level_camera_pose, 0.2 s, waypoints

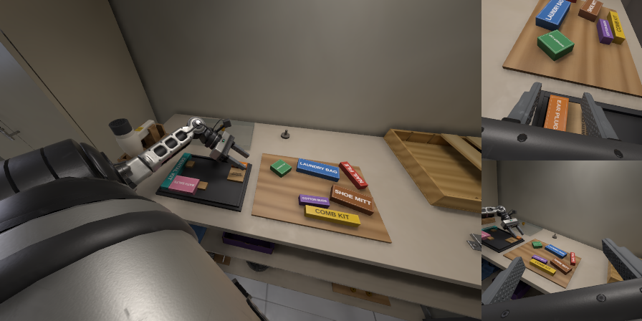R 376 143 -93, -19 7 98, 88 -43 20, 110. L 12 420 435, 81 56 -19, -22 -1 -98, 57. Base. Head 42 44. Camera 473, 0 69 72, 100 0 0
R594536227481507598588457520110 L503605359581556481478499402057 B500500500 E500500

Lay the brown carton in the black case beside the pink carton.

L503603359 E499500
